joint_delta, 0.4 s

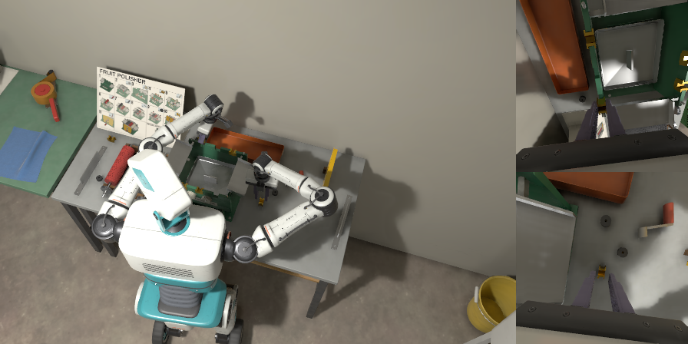R joints 116 54 -123 118 -81 74 63, 399 -250 63, 0 -1 -100, -8 -100 1, 31. L joints 104 -12 -104 32 -81 102 -58, 584 38 168, 3 26 -97, -99 15 1, 18. Torso joints 352. Base. Camera -559 -346 1832, 52 6 -85, 15 -99 2

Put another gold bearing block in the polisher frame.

R500501500500500500500500 L494505498511497490508482 B500500500
